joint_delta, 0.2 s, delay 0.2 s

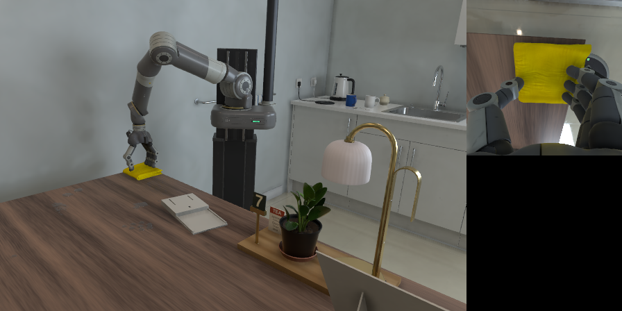R joints 48 63 -50 117 65 52 59, 54 -459 50, 0 0 -100, -74 68 0, 79, tips 0 -52 175, 30 50 178, 0 50 177, -30 51 177. Torso joints 814. Base. Camera 1709 11 616, -96 -1 -29, -2 100 3

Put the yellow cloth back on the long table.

R453418423526381549548493t500503501i500497501m500497501r500496501 B500500500
